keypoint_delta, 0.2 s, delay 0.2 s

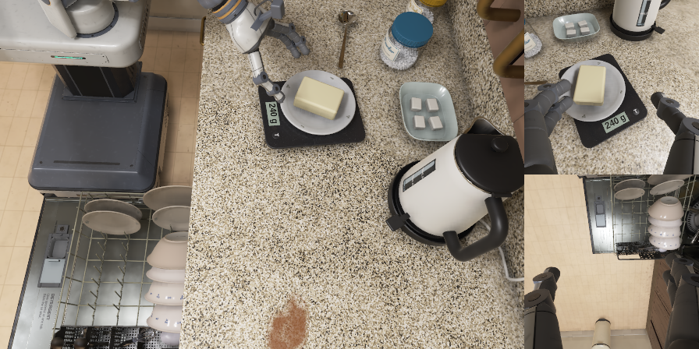R -544 682 200, 0 100 0, 100 0 -1, 126, tips 0 -75 146, 12 74 147, -12 74 147. L 95 601 477, 69 66 -28, -36 -2 -93, 99, tips 0 59 145, 12 -58 147, -12 -58 147. Camera 1660, 7 91 40, 100 -7 0

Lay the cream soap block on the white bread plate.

done
